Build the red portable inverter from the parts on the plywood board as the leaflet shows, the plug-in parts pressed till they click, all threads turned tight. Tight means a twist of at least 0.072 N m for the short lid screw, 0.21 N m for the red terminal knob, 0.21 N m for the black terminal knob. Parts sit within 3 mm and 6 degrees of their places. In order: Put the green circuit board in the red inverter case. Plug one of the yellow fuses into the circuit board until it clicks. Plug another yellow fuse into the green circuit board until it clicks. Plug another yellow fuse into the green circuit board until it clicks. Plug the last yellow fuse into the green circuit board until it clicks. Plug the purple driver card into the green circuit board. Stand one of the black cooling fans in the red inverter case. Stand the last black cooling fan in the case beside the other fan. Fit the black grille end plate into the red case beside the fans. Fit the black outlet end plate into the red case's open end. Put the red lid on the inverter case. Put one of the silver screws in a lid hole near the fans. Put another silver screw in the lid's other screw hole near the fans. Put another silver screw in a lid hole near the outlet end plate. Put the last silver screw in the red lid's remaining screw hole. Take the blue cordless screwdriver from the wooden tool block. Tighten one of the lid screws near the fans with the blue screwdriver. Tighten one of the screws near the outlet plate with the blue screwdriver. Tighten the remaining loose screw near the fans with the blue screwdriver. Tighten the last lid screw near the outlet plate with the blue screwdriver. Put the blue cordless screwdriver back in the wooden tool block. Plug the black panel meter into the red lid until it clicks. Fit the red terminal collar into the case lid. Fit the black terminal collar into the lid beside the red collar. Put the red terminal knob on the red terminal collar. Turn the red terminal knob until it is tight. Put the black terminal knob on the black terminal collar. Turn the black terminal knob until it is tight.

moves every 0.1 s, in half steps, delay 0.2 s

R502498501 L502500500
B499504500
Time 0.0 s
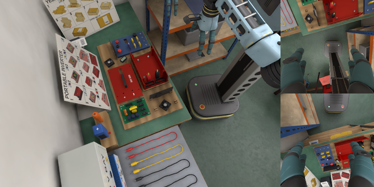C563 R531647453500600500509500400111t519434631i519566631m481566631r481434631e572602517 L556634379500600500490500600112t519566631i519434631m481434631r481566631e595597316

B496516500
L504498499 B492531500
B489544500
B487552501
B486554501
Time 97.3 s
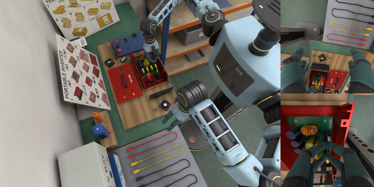C563 R507706410510598481593497536000t518495631i519506631m481505630r481495630e555638473 L531664303500600500413500450112t519566631i519434631m481434631r481566631e574627243

R502490500
R502490500
hold
hold
hold
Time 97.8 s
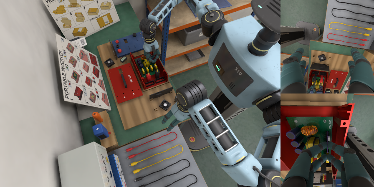C563 R507705410511598481593497536000t519495631i519507631m481505630r481495630e556637473 L531664304500600500413500450112t519566631i519434631m481434631r481566631e574627243

hold
R504496499t500517491i500472483m500478486r500523486
R504498499t500516491i500474484r500522486
Rt500506497i500491495m500492496r500508496
Rt500499500i500501500m500501500r500499500
Rt500497500i500504500m500504500r500497500
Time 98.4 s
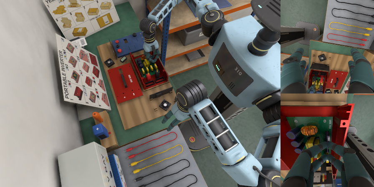C563 R507705410511597480593497536000t519495631i519506631m481505630r481495630e556637473 L531664304500600500413500450112t519566631i519434631m481434631r481566631e574627243

Rt500496500m500503500r500497500
hold
hold
R502500500i500502500
R502498500 L502502501500502500500t500494500i500506500m500506500r500494500
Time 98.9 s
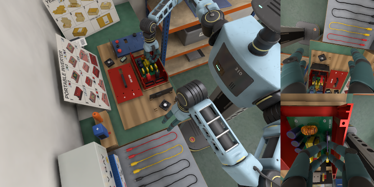C563 R507705410510598481593497536003t519490631i519510631m481509630r481491630e556637473 L531664304500600500413500450112t519566631i519434631m481434631r481566631e574627243

R502486500 L499514511506512500500t500488500i500512500m500512500r500488500
R502470500 L496532524512526499500t500488500i500512500m500512500r500488500
R502458500t500499500i500501500 L490556542522544499500t500489500i500511500m500511500r500489500
R504458499i500499500m500501500r500499500 L485576555529558499500t500489500i500511500m500511500r500489500
R502470500m500502501 L482588566535568500500t500489500i500511500m500511500r500489500
Ri500499500r500498501 L481592571537572499500t500489500i500511500m500511500r500489500
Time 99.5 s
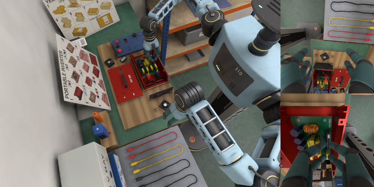C563 R507701410510598481593497536005t519490631i519511631m481509630r481491630e556637473 L530669307501600506408504462091t519553631i519446631m481446631r481554631e573630243

L481594571537574499500t500500499i500500499m500500499r500500499
L481594571537572499500t500492499i500513499m500513499r500487499
Ri500501500 L481594571537572501500t500497500i500504500m500504500r500496500
L480590569537570501500t500496500i500505500m500505500r500495500
L483580562532562502500t500490500i500514499m500514499r500486499
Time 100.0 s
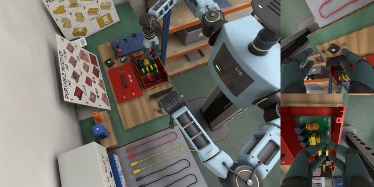C563 R507697410510598481593497536005t519489631i519511631m481510631r481489631e557637473 L526688323513595527402509515069t519542631i519457631m481457631r481543631e566645248

L485564549525550502500t500499500i500501500m500501500r500499500
L492544535519534501500t500501500i500499500m500499500r500501500
R503498497 L495528522513522501500i500494500m500494500
R503498497 L499516513507512502500r500504500
hold
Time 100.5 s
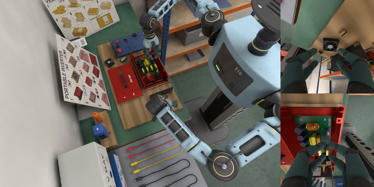C563 R507697411510598481593497536006t519489631i519511631m481511631r481489631e557637473 L522705336530587539418502558055t519536631i519465631m481465631r481535631e560658260

L502502501500502502500
L502500500
hold
hold
hold
L501514498
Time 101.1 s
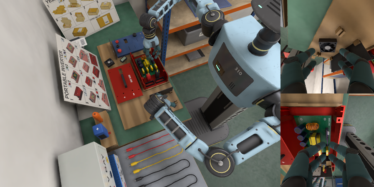C563 R507697410510598481593497536006t519489631i519511631m481511631r481489631e557637473 L522706337530587539421500561059t519538631i519462631m481462631r481538631e559658261

L500530498502500500500
L500538498
L500532498
L501522498
L502512500t500494500i500506500m500506500r500494500
L502506500t500488500i500512500m500512500r500488500
